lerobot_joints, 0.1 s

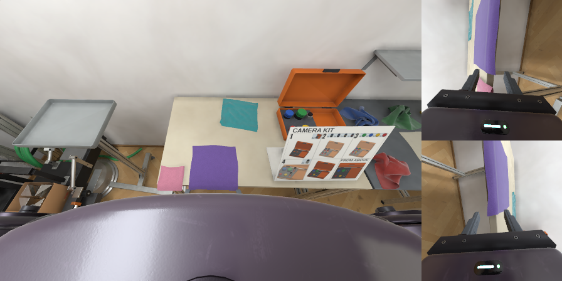R joints -7 41 -99 91 79 -1 -47, 223 -130 6, 90 26 -35, 37 -1 93, 55. L joints -1 38 -108 90 82 -6 -48, 223 108 7, 89 -28 -36, -38 0 -93, 55. Torso joints 832. Base. Head 0 60. Camera 117 0 727, 50 0 -87, 0 -100 0
{"right_j1.pos": -6.8, "right_j2.pos": 40.8, "right_j3.pos": -99.5, "right_j4.pos": 90.8, "right_j5.pos": 78.7, "right_j6.pos": -1.1, "right_j7.pos": -47.4, "right_grip.pos": 50, "left_j1.pos": -0.5, "left_j2.pos": 37.8, "left_j3.pos": -108.1, "left_j4.pos": 90.2, "left_j5.pos": 82.1, "left_j6.pos": -6.3, "left_j7.pos": -48.0, "left_grip.pos": 50, "t1.pos": 832.4, "forward.pos": 0.0, "left.pos": 0.0, "turn_left.pos": 0.0, "pan.pos": 0.1, "tilt.pos": 60.2}

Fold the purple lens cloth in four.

{"right_j1.pos": -7.9, "right_j2.pos": 40.2, "right_j3.pos": -97.6, "right_j4.pos": 89.6, "right_j5.pos": 77.9, "right_j6.pos": 0.1, "right_j7.pos": -47.2, "right_grip.pos": 50, "left_j1.pos": -1.6, "left_j2.pos": 37.0, "left_j3.pos": -106.4, "left_j4.pos": 87.8, "left_j5.pos": 81.3, "left_j6.pos": -5.0, "left_j7.pos": -47.0, "left_grip.pos": 50, "t1.pos": 832.2, "forward.pos": 0.0, "left.pos": 0.2, "turn_left.pos": 0.0, "pan.pos": 0.1, "tilt.pos": 60.2}
